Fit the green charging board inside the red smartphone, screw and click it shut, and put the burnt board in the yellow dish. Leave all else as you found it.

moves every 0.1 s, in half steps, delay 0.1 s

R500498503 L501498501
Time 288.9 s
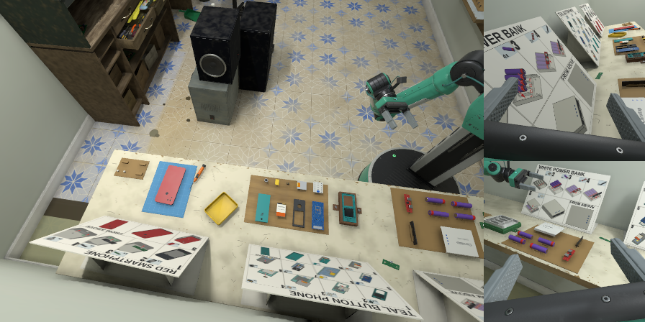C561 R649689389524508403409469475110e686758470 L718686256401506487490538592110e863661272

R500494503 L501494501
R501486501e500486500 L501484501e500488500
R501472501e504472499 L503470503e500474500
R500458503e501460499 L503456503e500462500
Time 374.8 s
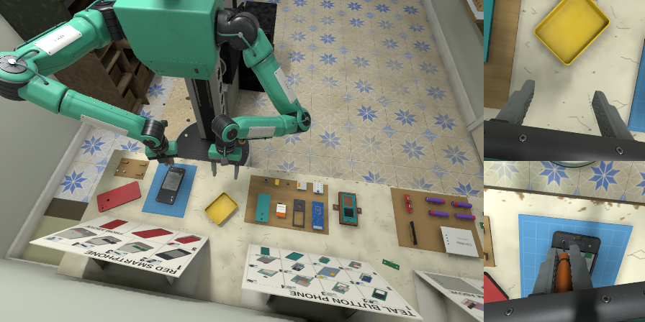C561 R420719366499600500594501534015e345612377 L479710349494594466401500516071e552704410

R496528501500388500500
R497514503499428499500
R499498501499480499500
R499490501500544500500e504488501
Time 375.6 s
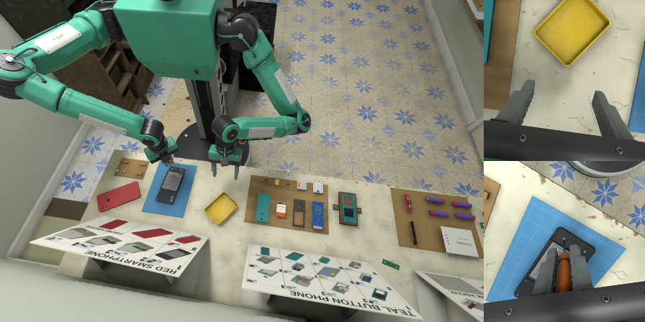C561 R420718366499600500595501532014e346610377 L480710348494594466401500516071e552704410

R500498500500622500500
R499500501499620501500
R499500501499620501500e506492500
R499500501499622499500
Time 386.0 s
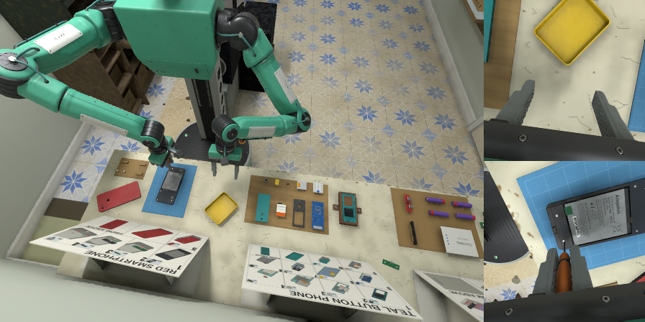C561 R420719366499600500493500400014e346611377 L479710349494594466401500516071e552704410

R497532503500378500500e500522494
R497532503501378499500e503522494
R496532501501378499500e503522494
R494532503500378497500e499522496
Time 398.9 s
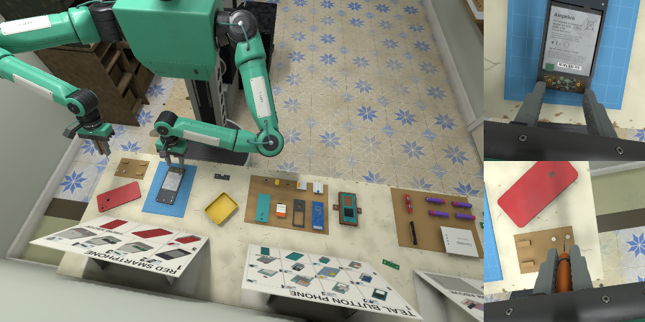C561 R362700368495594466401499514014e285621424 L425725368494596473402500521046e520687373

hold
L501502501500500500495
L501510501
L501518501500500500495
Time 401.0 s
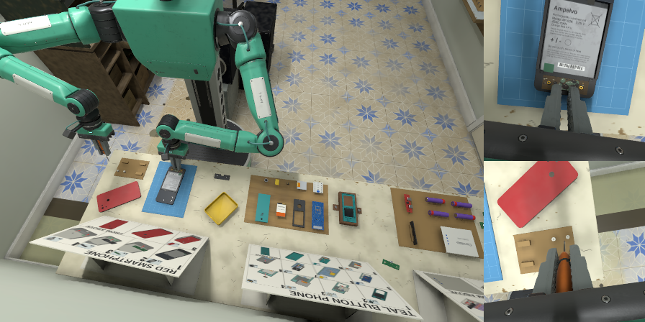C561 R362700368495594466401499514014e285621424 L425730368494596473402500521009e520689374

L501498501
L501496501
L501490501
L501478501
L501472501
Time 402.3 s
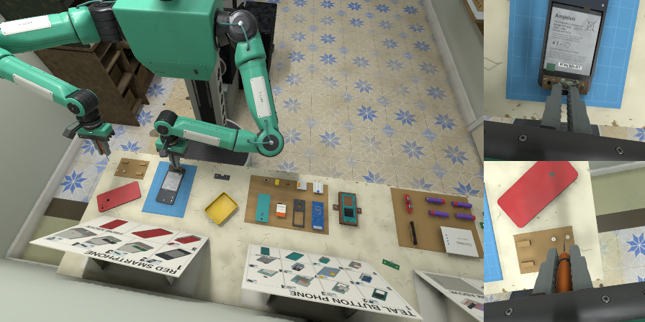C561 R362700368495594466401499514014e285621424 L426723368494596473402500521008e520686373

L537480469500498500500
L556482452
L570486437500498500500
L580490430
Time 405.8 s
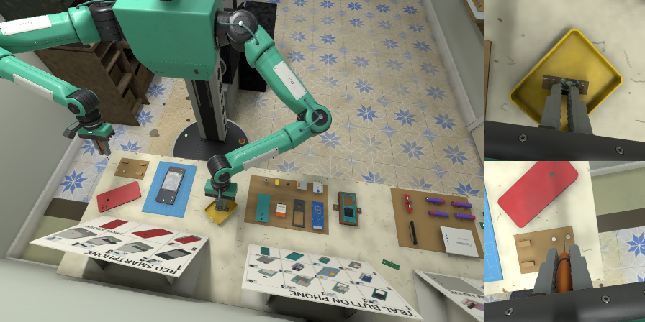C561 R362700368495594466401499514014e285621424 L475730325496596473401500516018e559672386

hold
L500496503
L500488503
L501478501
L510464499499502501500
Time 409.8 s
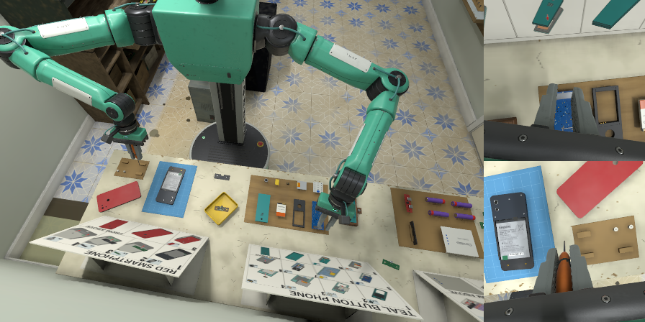C561 R401700362494594467401499516014e328621419 L573715300483591462408500540018e629651402

B502569497
B502567497
R497500503499500499500 B502564497
B502559497
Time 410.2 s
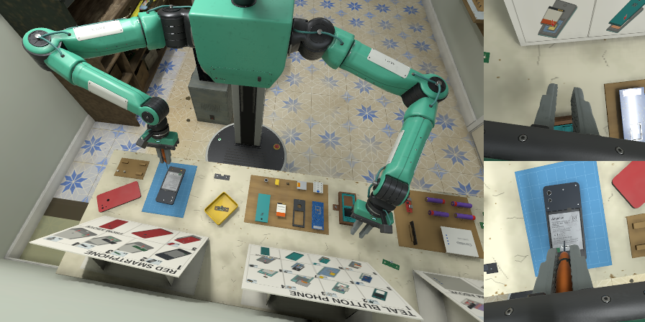C561 R426700358494594467401499516014e350621416 L597715295483591463409500541018e650651397

B502552498
B502545498
B501536498
L496496501 B501527499
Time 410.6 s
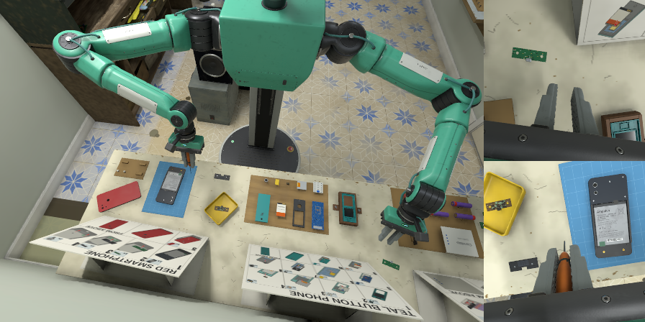C561 R449700354494594466401500517014e375621413 L620715289482591463409500542018e675651391

B500516500
hold
hold
hold
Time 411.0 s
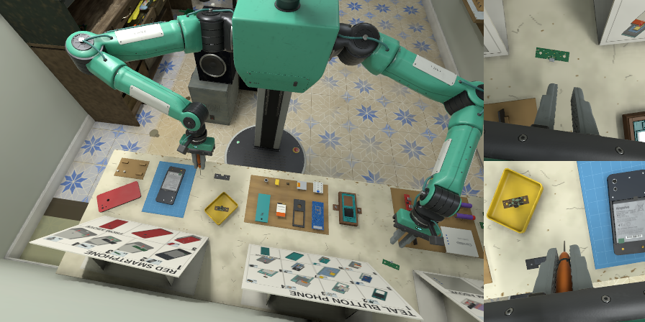C561 R455700353494594466402499517014e379621412 L626716288482591463409500542018e679651390

hold
hold
hold
hold
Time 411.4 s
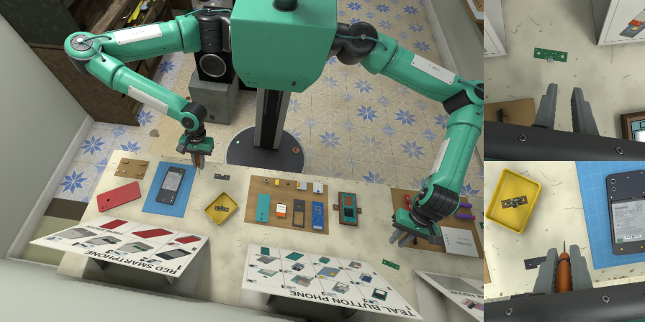C561 R454700353494594466401500517014e379621412 L625715288483591463409500542018e679651390

hold
L500504492503500497500
L503516477507498496500
L503526460511496494500
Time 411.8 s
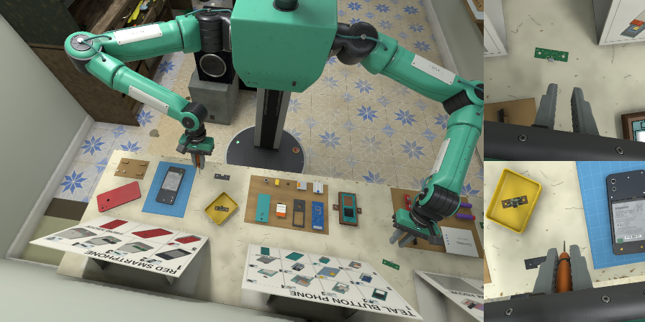C561 R454700353494594466402500517014e379621412 L625716287483592464409500542018e678651389

L504532450516496493500
L503528455513496493500
L501518470508498494500
L501506487504498496500
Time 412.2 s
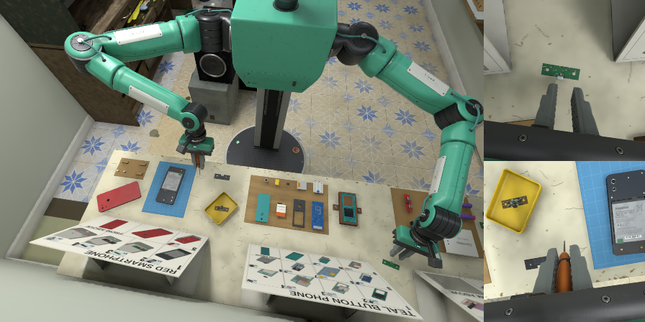C561 R454700353494594466402500517014e379621412 L626723278488595473408500539018e670657378

L501500499
L500498503500500500500
hold
hold
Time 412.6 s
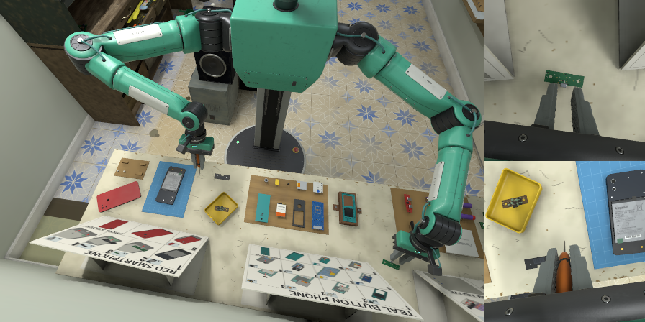C561 R454700353494594466401500517014e379621412 L627724276489596475408500539018e668658376

hold
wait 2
L501496501
hold
hold
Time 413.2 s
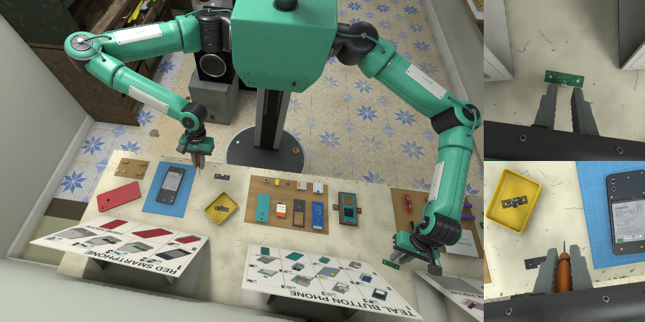C561 R454700353494594466402500517014e379621412 L627724276489596475408500539018e668658376

hold
L499504501507500496500
L499510501516500493500
L499518501527500487500
L500524503532500484500
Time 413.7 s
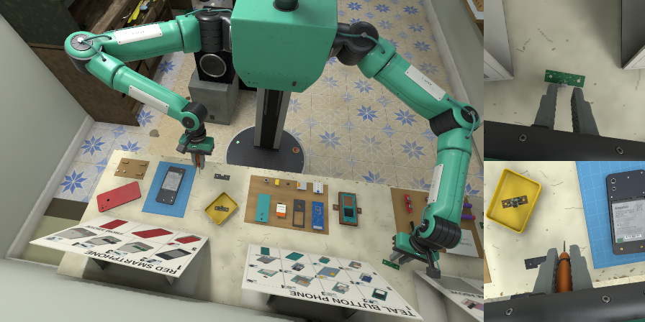C561 R454700353494594466402500517014e379621412 L627725276492598480408500539018e666659373

L499522501527500487500
L500516503517500491500
L500508503
L500504503
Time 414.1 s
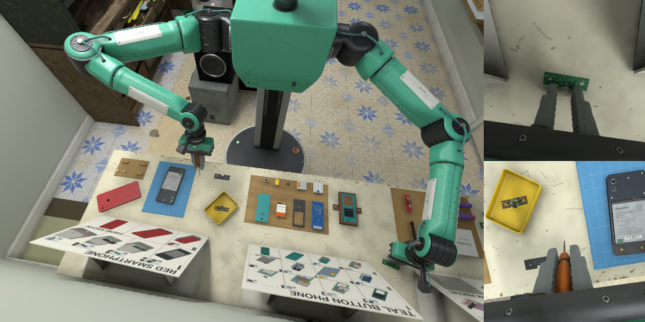C561 R454701353494594466401500517014e379621412 L627730276500600499408500539018e657660364

L500502503500500500500
hold
hold
hold
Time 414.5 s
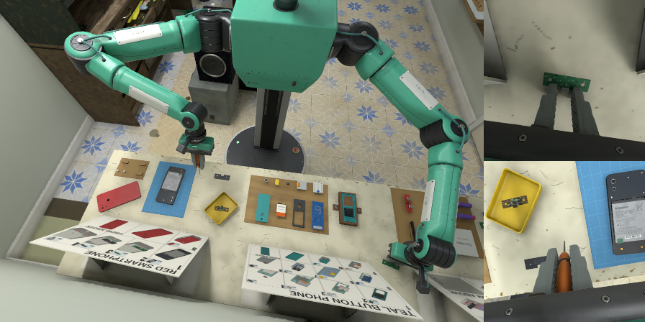C561 R454700353494594466402500517014e379621412 L627731276500600500408500539018e656661364

L500496503500500500497
hold
L500498503500500500497
L499498501
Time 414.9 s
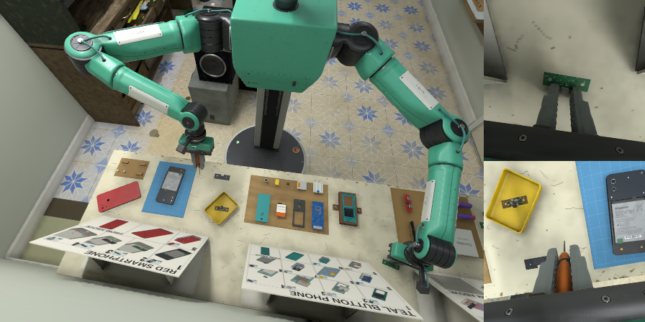C561 R454700353494594466402500517014e379621412 L627731276500600500408500539012e656661364

L499498501500500500497
hold
L500498503500500500497
hold
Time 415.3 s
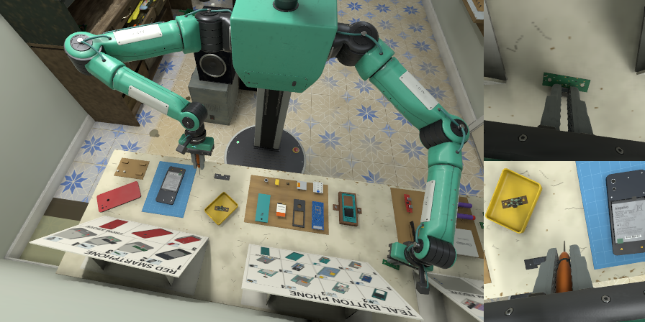C561 R454700353494594466402500517014e379621412 L627731276500600500408500539006e656661364

L500500503500500500497
hold
L499496501
L499486501
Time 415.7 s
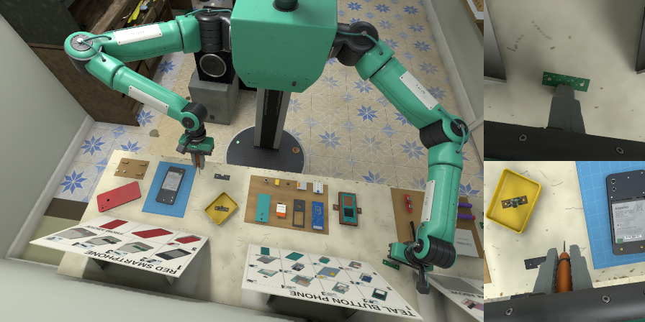C561 R454700353494594466402500517014e379621412 L627731276500600500408500539000e656661364

L500476503
L501472501
L500474503
L499482501
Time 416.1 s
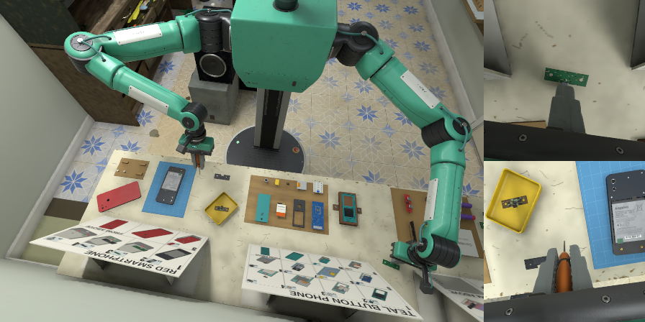C561 R454700353494594466402500517014e379621412 L627726276500600500408500539000e657659364

hold
hold
hold
L500502503500500500517
L500508503
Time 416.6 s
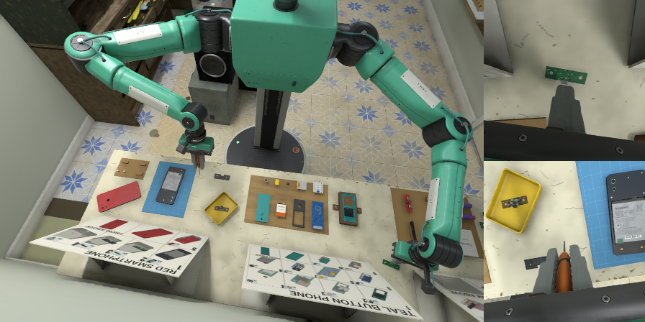C561 R454700353494594466402500517014e379621412 L627725276500600500408500539000e657659364

L499516501499502499500
L499520501
L499520501
L500516503
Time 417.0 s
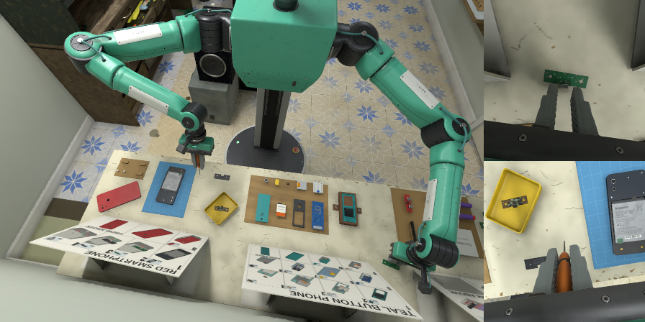C561 R454700353494594466402500517014e379621412 L627729276501600500408501540017e656660364

L500510503
hold
hold
L500498503
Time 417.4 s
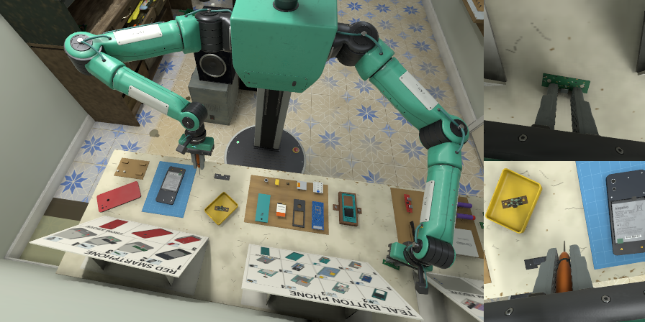C561 R454700353494594466402500517014e379621412 L627731276501600500408501540017e656661364

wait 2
L500498500500500500497
hold
L500498503500500500497
hold
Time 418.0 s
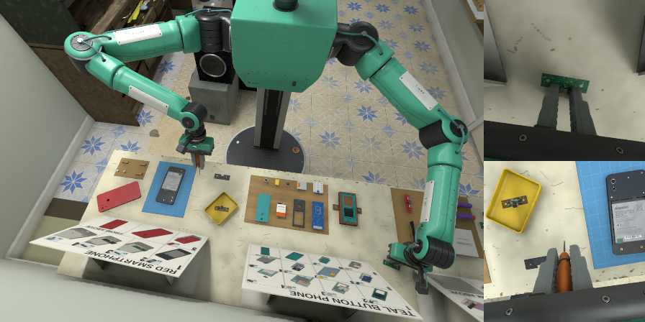C561 R454700353494594466402500517014e379621412 L627731276501600500408501540014e656661364

L500498503500500500497
hold
L499496501
L499488501
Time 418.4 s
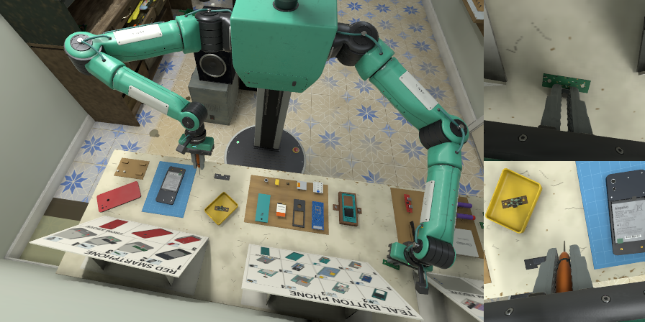C561 R454700353494594466402500517014e379621412 L627731276501600500408500540008e656661364

L499478501
L500472503
L500472503
L500482503
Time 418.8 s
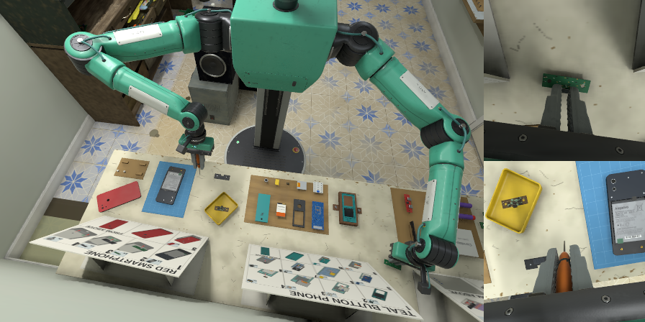C561 R454700353494594466402500517014e379621412 L627728276501600500408501540009e656660364

L499492501
hold
hold
L501490513
L502480527
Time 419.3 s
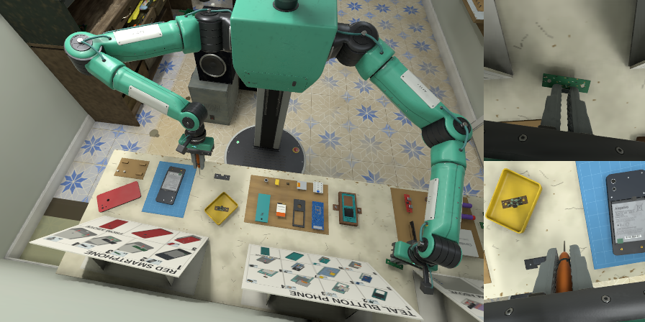C561 R454700353494594466402500517014e379621412 L627726276501600500408500540009e657659364

L503466548
L499456564499500501500
L482456575499498501500
L459464581499498501500
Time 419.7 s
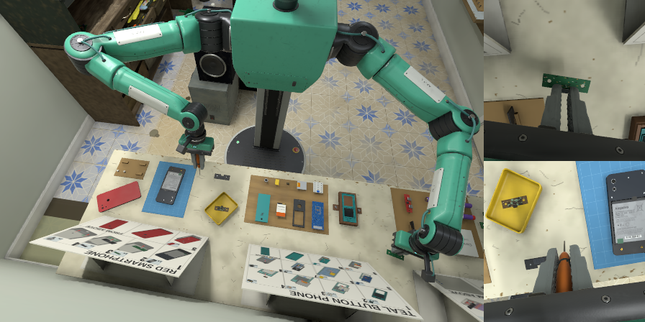C561 R454700353494594466401500517014e379621412 L627719286500600499408501540009e667655373

L431478578496496501500
L411488573494494503500
L399496568494494503500
L394500570494496503500e491508492
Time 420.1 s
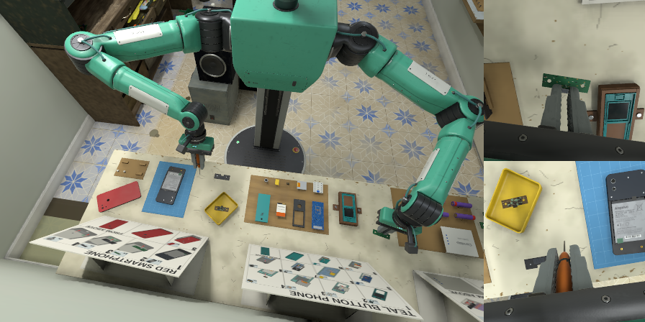C561 R454700353494594466402500517014e379621412 L611715302499600495407501537009e670655377

L394500570493496504500
L396498568493494504500
L396500568494494503500
L396500568494494503500
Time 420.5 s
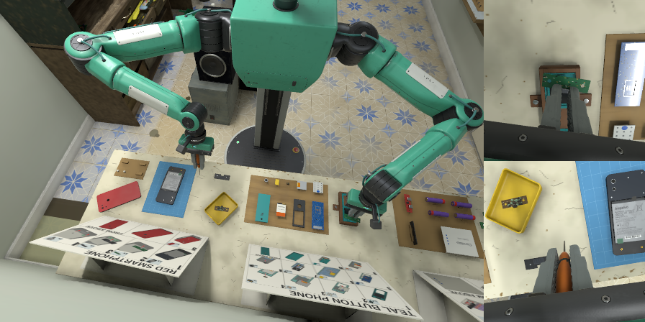C561 R454700353494594466402500517014e379621412 L591715314498599490406501533009e668657375

L396500568494494503500
L396500568492496503500
L397498567492496503500
L397498567494494503500e426536452
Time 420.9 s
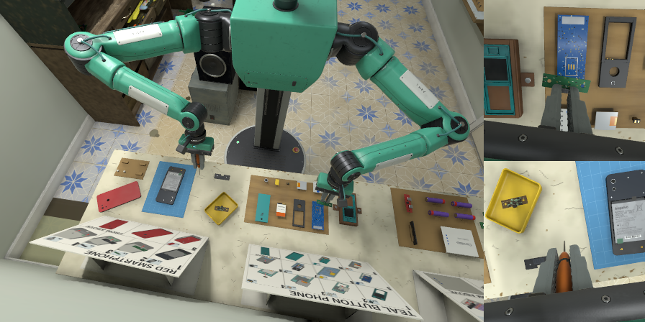C561 R454700353494594466402500517014e379621412 L566715329496599484404501529009e655666365

L397500567494494503500
L397500567492496503500
L397500567492496503500
L400498567494494503500
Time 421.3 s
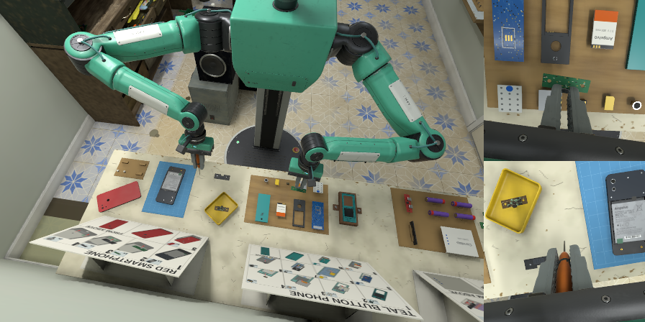C561 R454700353494594466402500517014e379621412 L546715341495598479403501526009e641672358

L408498561494494503500e394530468
L422500553494496503500e406500467
L444500537496498501500e431486471
L466498523e456482479
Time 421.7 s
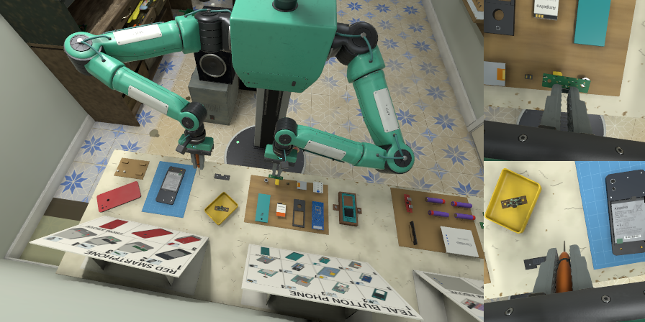C561 R454700353494594466402500517014e379621412 L525715355494596474402500522009e616677349

L487498513499500501500e480486489
hold
hold
hold
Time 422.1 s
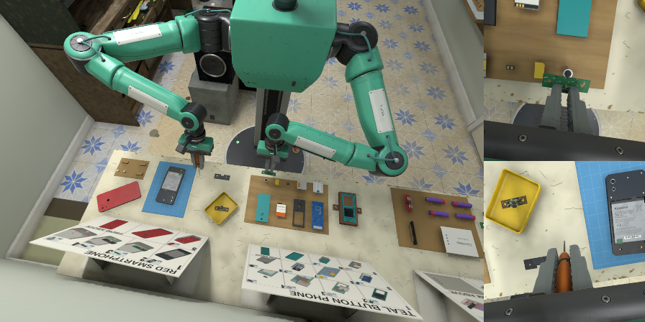C561 R454700353494594466402500517014e379621412 L522715357494596473402500521009e613675347

hold
hold
L503500500
hold
hold
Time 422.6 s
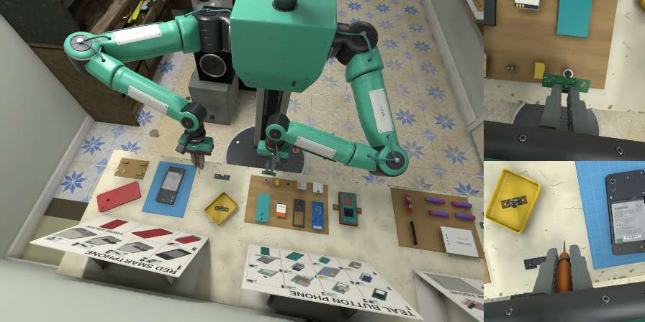C561 R454700353494594466402500517014e379621412 L522716357494596473402500522009e614675347

hold
B500498500
B500491500
B500481501
B500470501
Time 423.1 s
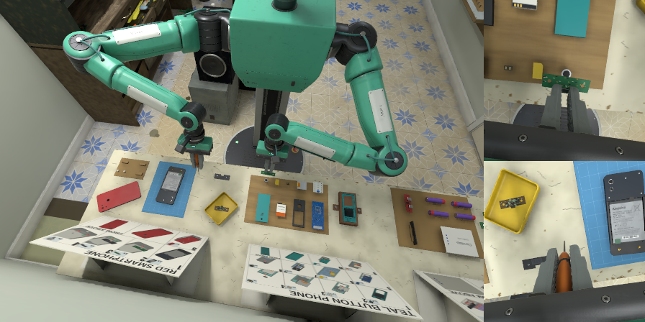C561 R452700353494594466402499517014e377621412 L520716357494596473402500522009e612675347

B499460501
B499451501
B500445501
B500439502
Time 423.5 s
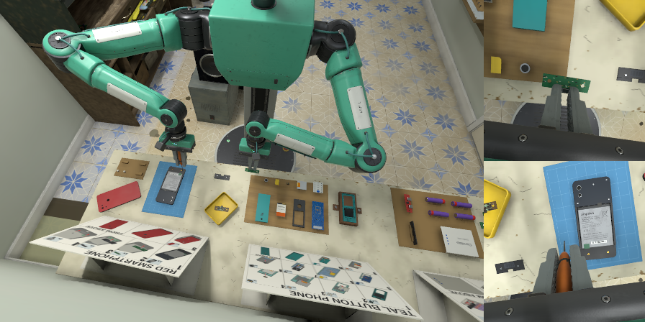C561 R434700356494594466401500517014e362621414 L502715360494596473402500521009e597675351

B499435502
B499432502
B499431501
L501498501 B500431501
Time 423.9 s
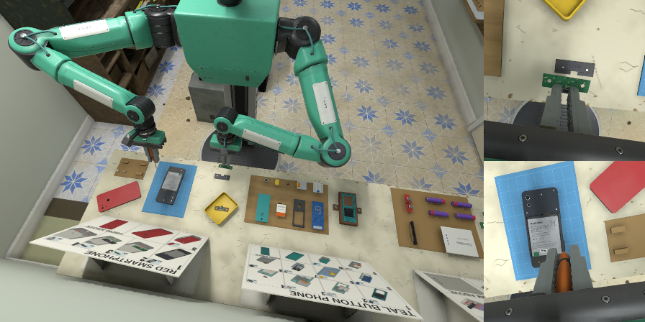C561 R407700361494594466401500516014e335621418 L475715365494596473402500521009e571675356

B500433502
B499437502
B499443501
B500450501
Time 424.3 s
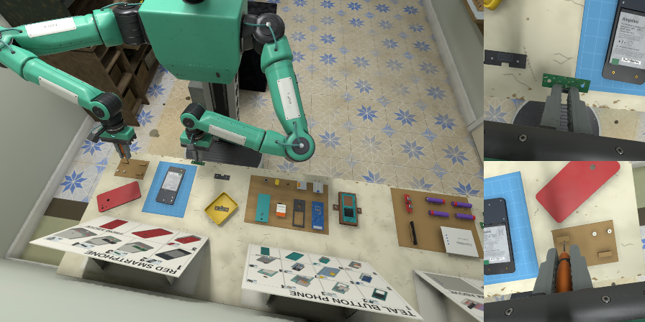C561 R380701365495594466401500516014e307621422 L448716369495596473402500520009e543675361

B500458501
B499467501
B500477501
B500488500
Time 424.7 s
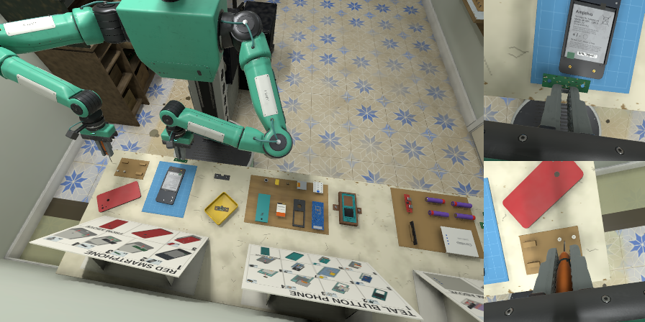C561 R364701367495594466401500516014e289621424 L432716372495596473402500520009e526675364

hold
hold
hold
hold
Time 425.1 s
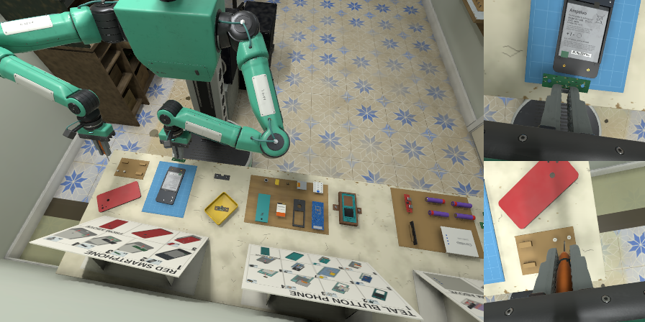C561 R363700367494594466401500516014e286621425 L431716372494596473402500520009e523675365

hold
L499504501507500499500
L494512500514500497500
L487524499524502496500
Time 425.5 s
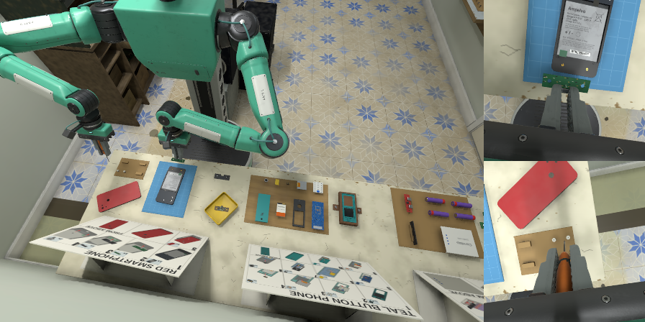C561 R362700368495594466401500516014e286621425 L430716372495597476402500520009e522676364

L482534499531502494500
L484534499530500493500
L487528499523500494500
L493518499513500499500
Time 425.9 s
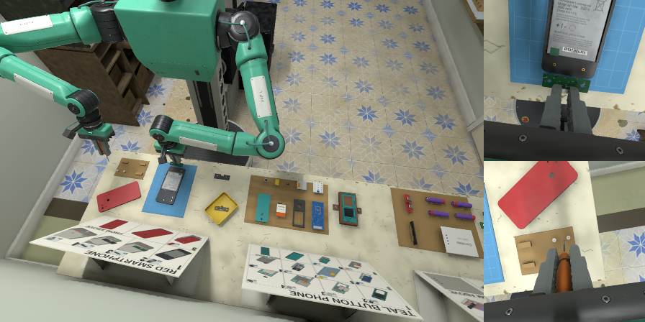C561 R362701367495594466401500516014e286621425 L426723371500600496402501521009e519678365

L499510501
hold
hold
hold
